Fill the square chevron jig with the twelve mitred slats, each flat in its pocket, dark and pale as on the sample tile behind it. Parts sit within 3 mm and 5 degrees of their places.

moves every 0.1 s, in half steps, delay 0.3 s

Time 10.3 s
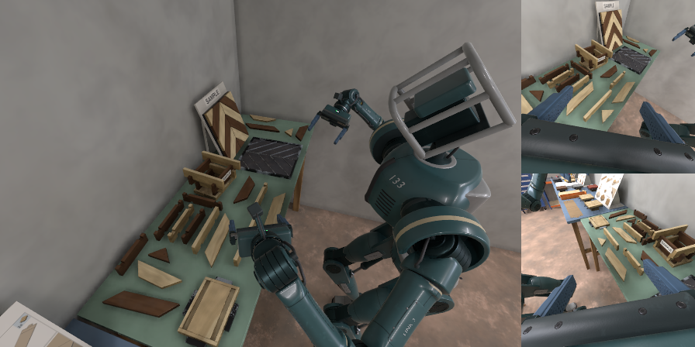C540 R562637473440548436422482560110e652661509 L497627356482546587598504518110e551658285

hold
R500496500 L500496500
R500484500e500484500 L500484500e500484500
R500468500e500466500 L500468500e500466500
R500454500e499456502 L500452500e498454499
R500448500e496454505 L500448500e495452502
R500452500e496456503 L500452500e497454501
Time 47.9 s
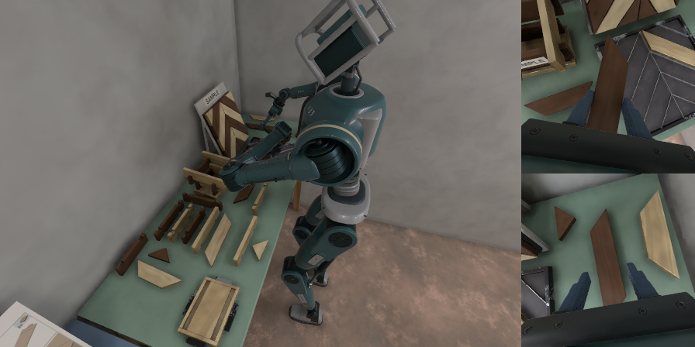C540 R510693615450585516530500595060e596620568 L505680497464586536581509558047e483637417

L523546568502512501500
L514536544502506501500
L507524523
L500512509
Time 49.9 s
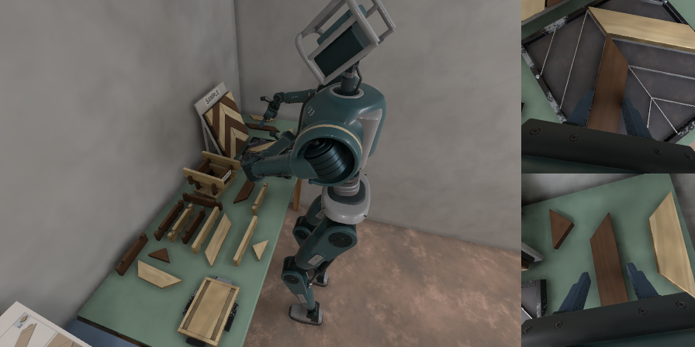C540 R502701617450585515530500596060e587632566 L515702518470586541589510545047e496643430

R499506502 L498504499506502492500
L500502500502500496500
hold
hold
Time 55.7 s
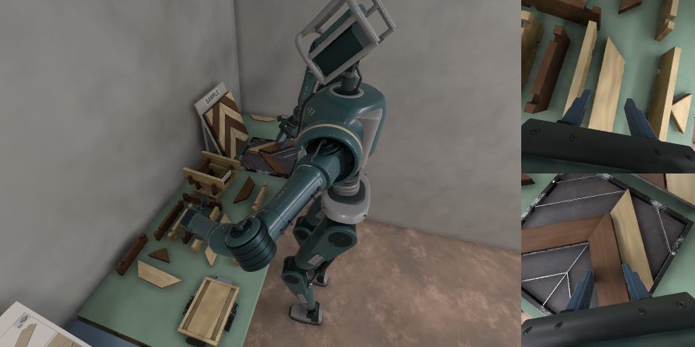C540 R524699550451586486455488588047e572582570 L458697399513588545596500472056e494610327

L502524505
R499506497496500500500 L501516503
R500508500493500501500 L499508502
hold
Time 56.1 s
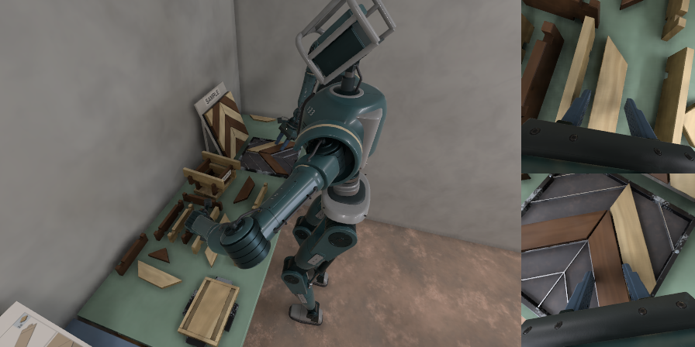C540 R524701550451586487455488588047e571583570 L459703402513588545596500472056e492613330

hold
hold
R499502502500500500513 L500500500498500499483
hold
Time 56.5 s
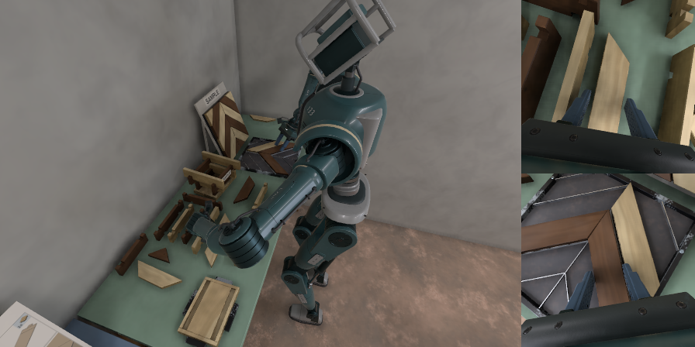C540 R524702550450585484455491589047e577586571 L459705402513588545596500472056e492614330

hold
hold
R500500500 L500498500
R500488500 L500488500
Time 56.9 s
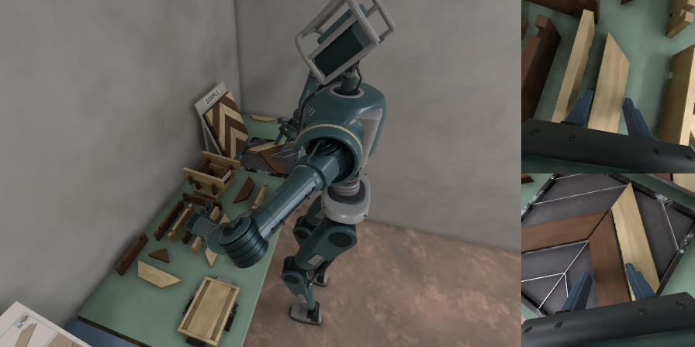C540 R524702550450585483455491589060e578586571 L459705402513589544596499472047e492613331

R501474498 L499470502
R501466498 L499436502
R500466500 L500416500
R500478500 L500440500
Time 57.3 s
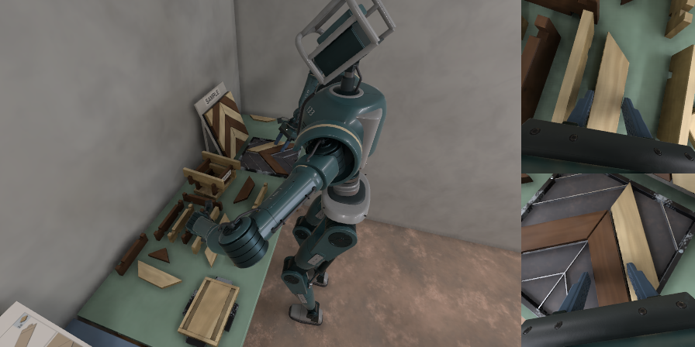C540 R524700550450585484455491589060e578583571 L459703402514589544596499472047e492612330

L502478501500500500500
R498500499 L500498500
hold
hold
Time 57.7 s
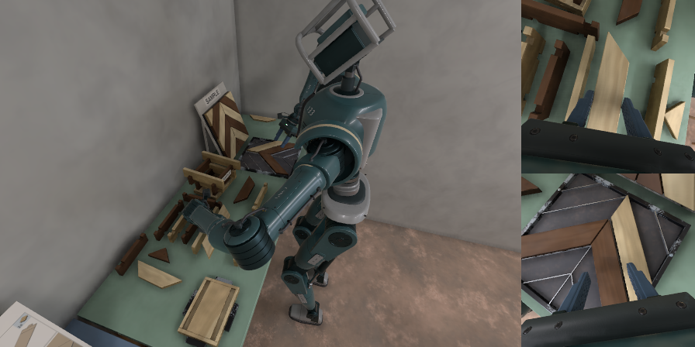C540 R524694550450585484455491589060e580579570 L459691402513589544596500472047e495608326

R499500497
R496500489496500500500
R491500478491500500500
R486500469487500500500
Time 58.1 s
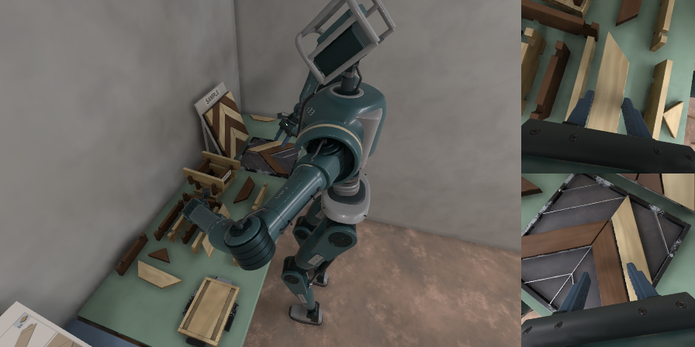C540 R524694550450585484455491589060e579579570 L459690402513589544596500472047e495608326

R482500458484498501500
R477496456482500500500
R473492454480502500500e538550505
R471486459482502500500e555562502
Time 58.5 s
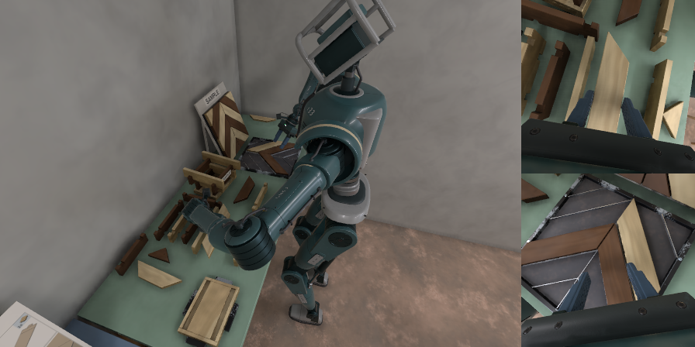C540 R522694545450584478455497589060e585585571 L459690402513589544596500472047e495608326

R468484469486506502500e563570499
R467480480488510501500e557574492
R468478498492514498500e557580487
R467476518496520498500e556578480
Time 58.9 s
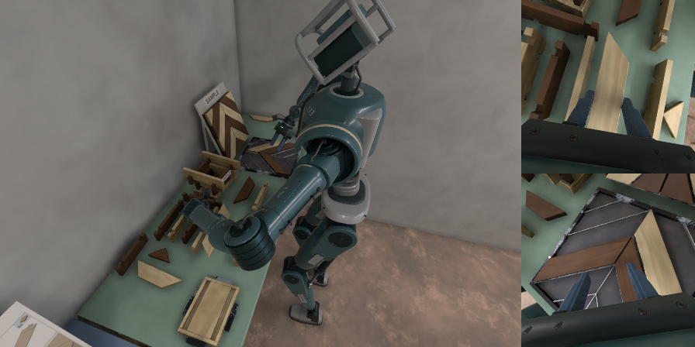C540 R516693536450580467456509589060e594596571 L459690402513589544596500472047e495608326

R476478542502530496500e560582471
R483476563504540495500e557584463
R495476584507548494500e555584455
R510478600510556494500e551580449
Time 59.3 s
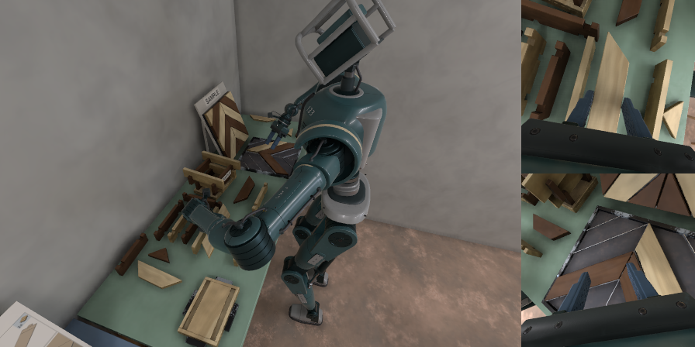C540 R509688537446579470468513594060e606613567 L459690402513589544596500472047e495609326

R529480611508564493500e547576443
R550484619506570492500e543572438
R570488618506576492500e538568434
R588492608504576491500e532562433
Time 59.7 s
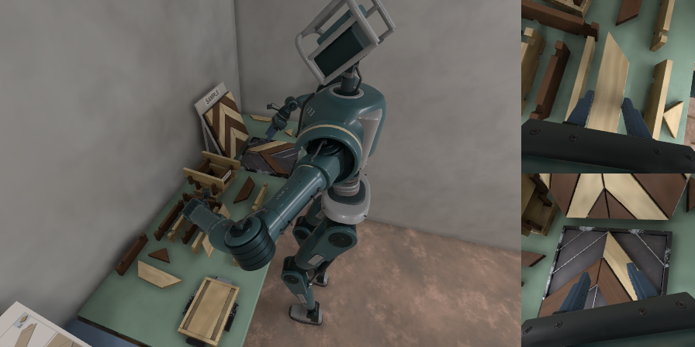C540 R510683555443582495505509599060e617630557 L459690402513589544596500472047e495608326

R602494597502576490500e524554436
R612498582501574489500e520546439
R610502563500568491500e515538445
R604504547499560493500e512532451
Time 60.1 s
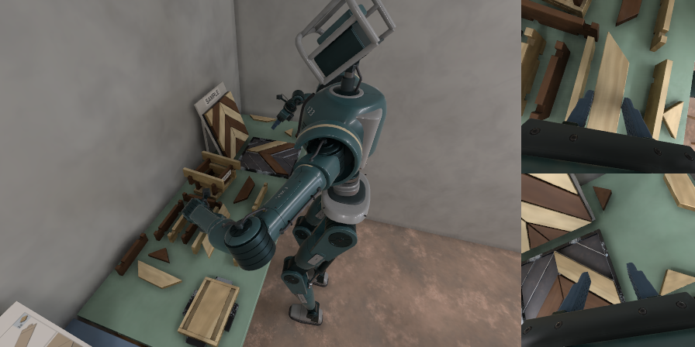C540 R526680579454585526557505582060e625643542 L459690402513589544596500472047e495609326

R595504534499552493500e509526458
R576504521501542494500e505520467
R555502510500530496500e502514477
R531502506499518497500
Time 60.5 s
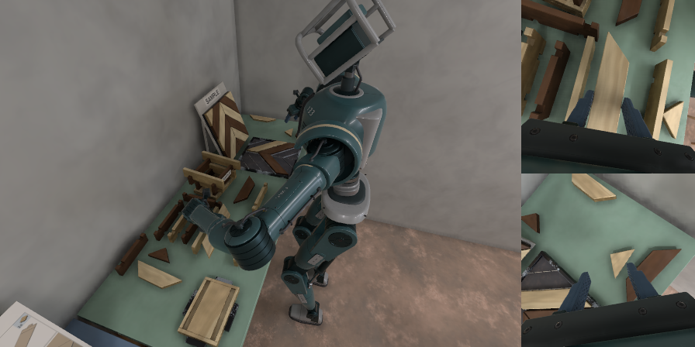C540 R549680592475587543589502546060e627650531 L459690402513589544596500472047e495609326

R513500502
hold
hold
hold
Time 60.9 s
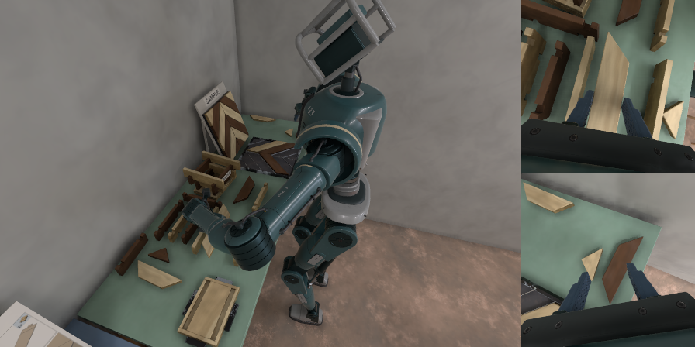C540 R560681594486588546596501527060e628652528 L459690402513589544596500472047e495609326

hold
R498500510500508500500 L503478504
R498500519500518500500 L508454511
R498506523501528498500 L521430526
R498514519501534498500e477502525 L533420542e504474495
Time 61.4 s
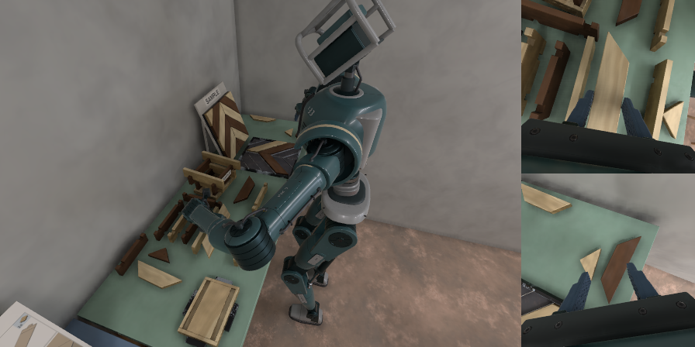C540 R560681594487588546596500527060e627652528 L459690402513589544596499472047e496608326

R501522503500538500500e492486525 L533420560
R506528487500538500500e506478525 L528428575
R508532477500538500500e509476524 L520442589
R511532477500538500500e503478521 L511452598
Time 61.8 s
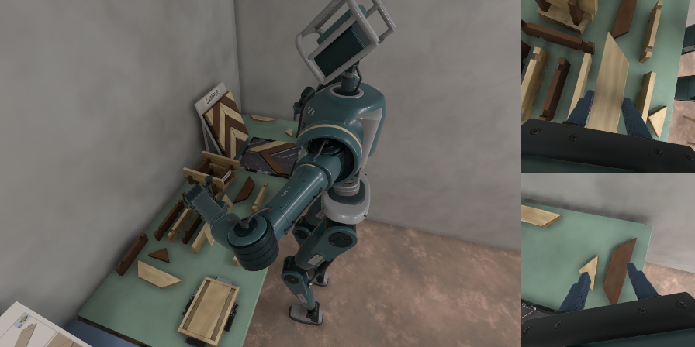C540 R559683599498587548600500505060e623652533 L464675409512589544596500473047e496603325

R510528485500536500500e495480524 L508464604501492498500
R505524494500532500500e490484526 L512474605501484498500
R503516499498524499500e491486524 L521482605501480498500
R502510501498514499500e494490517 L530488605501480498500
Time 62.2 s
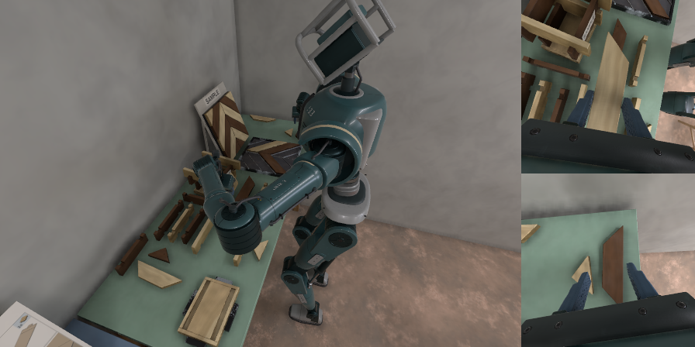C540 R561689594511587547597500478060e624648538 L468663428513589544596500473047e485601337

R502504501500506500500e498494508 L538494602502482496500
L544498598502482496500
R500500500 L551506593501482498500
L559512590501482498500
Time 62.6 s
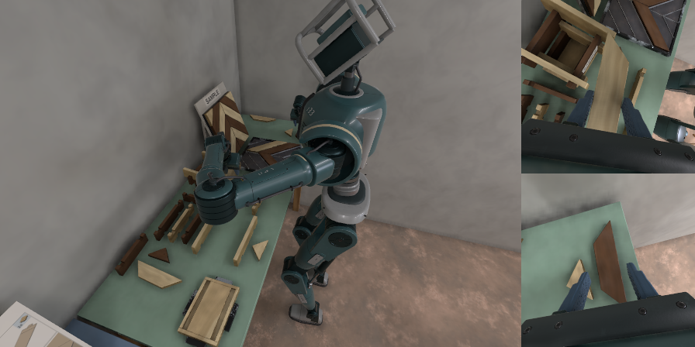C540 R562692594518587545593500463060e623646542 L472660451508589546599498487047e473599354

L565520582502480496500
L569526579502478496500
L562536578500478496500e494524606
L551542584502476496500e502532607
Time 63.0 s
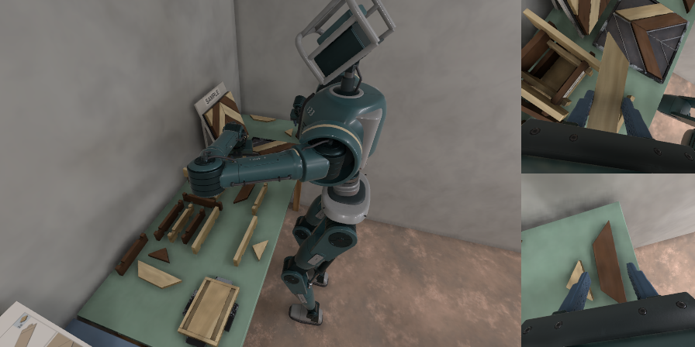C540 R562692594518587545593500463060e623645542 L484662471503588547600496500047e467600375

L533548589502476496500e512542605
L521550592501478498500e519544600
L511554594501478498500
L505558591502476496500
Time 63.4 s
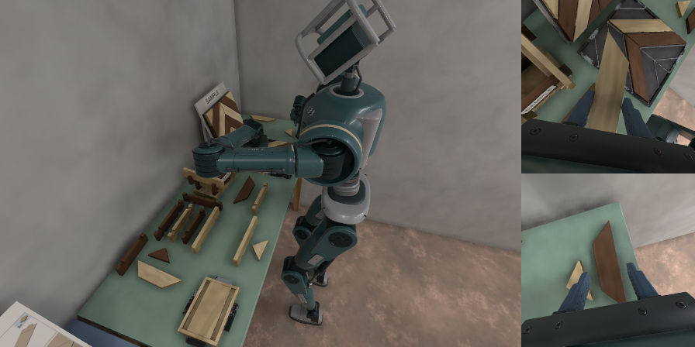C540 R562692594518587545593500463060e623645542 L496670488498588548598494516047e468606398

L501562587502474496500
L498566583504474497500
L497564572503480499500
L495558553503486499500
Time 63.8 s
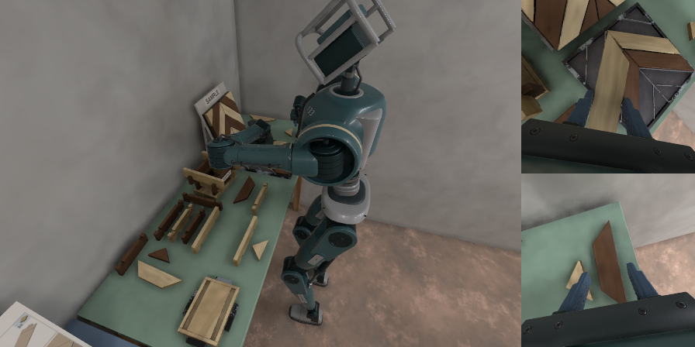C540 R562692594518587545593500463060e623645542 L498682508492588547594491532047e475617417

L494544532
L493528514500496500500
L496514505
hold
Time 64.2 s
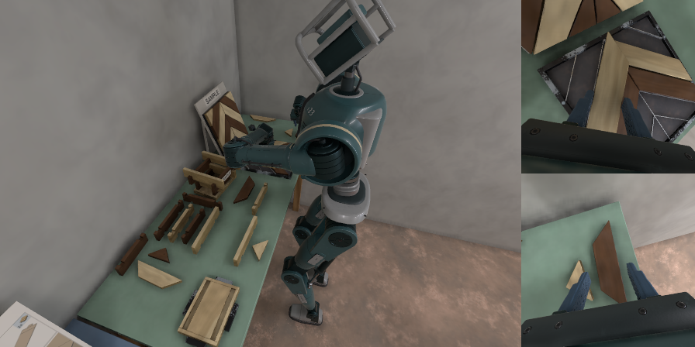C540 R562692594518587545593500463060e623645542 L498694522487587547589489544047e483626428

hold
hold
hold
R503506508 L498506499
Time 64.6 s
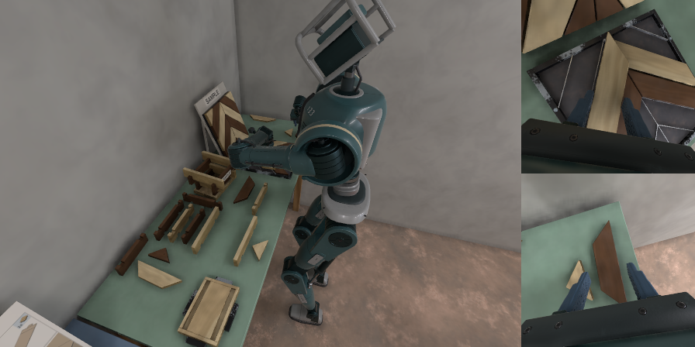C540 R562692594518587545593500463060e623645542 L498697523487587547589489545047e484627429

R503514517e501486512 L498512499
R505522522e500478520 L500518500500502500500
R506528520e499484515 L500520500
R505532518e497496507 L500516500
R505532513e496492509 L498510499
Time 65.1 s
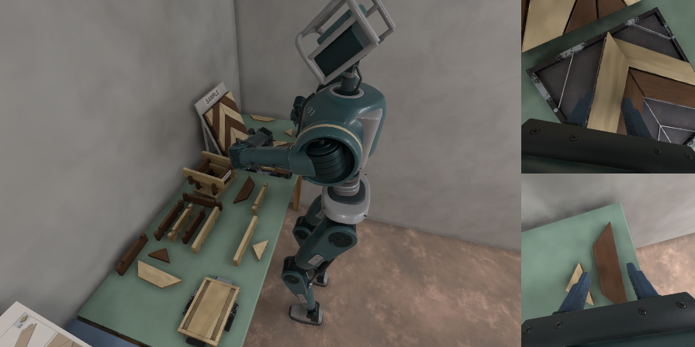C540 R563695597518587545593500463060e623643544 L498699523487587547589490545047e485628429

R502526510e496488514 L499504497
R502522505e497488512 L497502496499500502500
R501516503e497494507 L498504499496500503500
R500508500 L500506500494500504500
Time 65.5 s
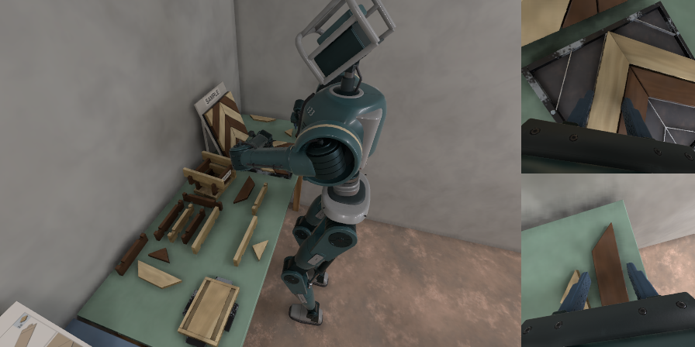C540 R563701600518587545593500463060e622641546 L498702523487587547589490544047e485630428

R500504500 L500506500
L500504500497500501500
hold
hold
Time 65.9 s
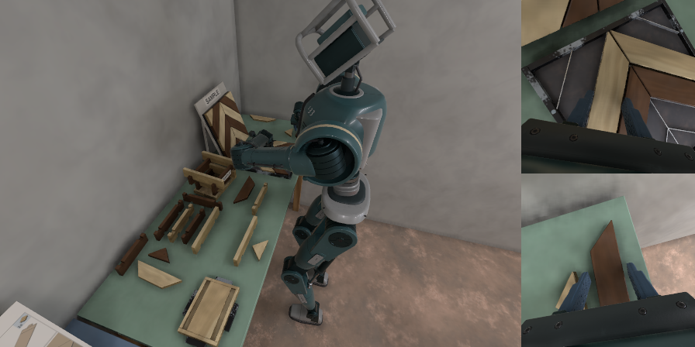C540 R564704601518587545593500463060e622640547 L498702523485588544589493545047e486629430

R500500500498500499479 L500504500500500500510
L500504500500500500509
hold
hold
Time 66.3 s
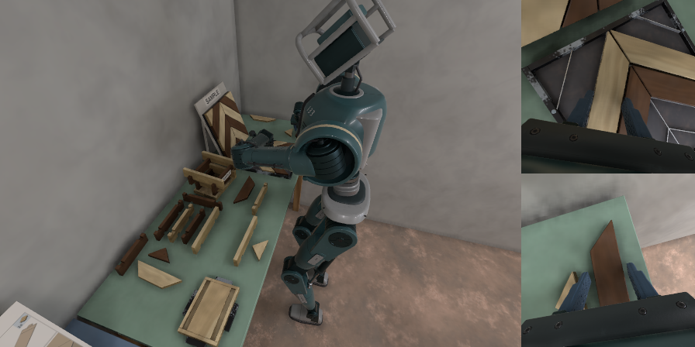C540 R564704601518588545593500463057e622640547 L497703523484589544589493545053e487629430

R500498500 L500500500
R500486500 L500490500
R500472500502500501490 L500476500e491480500
R500458500 L500464500
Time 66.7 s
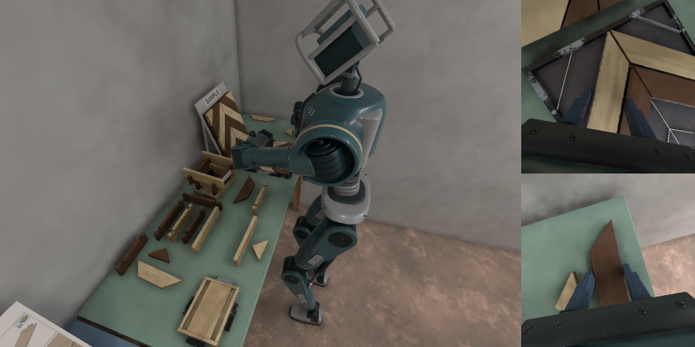C540 R564704601518588545593499463047e622640547 L497703523485589544589493545056e487629430

R500454500 L501464498
R500468500 L500478500
R500488500 L500492500
hold
